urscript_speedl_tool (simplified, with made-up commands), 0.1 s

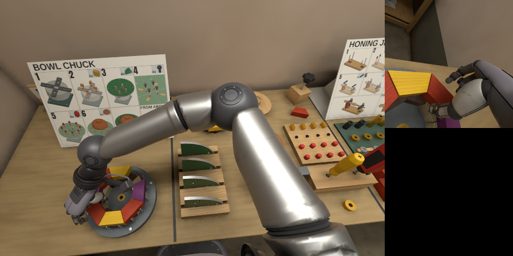R -258 516 102, -1 100 0, -66 0 -75, 29, tips 13 11 105, 13 68 105, 5 37 55, -8 35 49. Base. Head -6 54. Camera 1450, 0 81 58, 100 0 0

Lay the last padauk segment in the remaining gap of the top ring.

speedl(in_tool([0.049, -0.195, -0.096, 0.01, -0.01, 0.70]), a=5)
rq_move(139)
set_thumb([0.000, 0.000, 0.000])
set_index([0.000, 0.000, 0.000])
set_middle([0.000, 0.000, 0.012])
set_ring([0.000, 0.004, 0.011])
set_base([0.000, 0.000, 0.00])
set_head([0.00, 0.00])
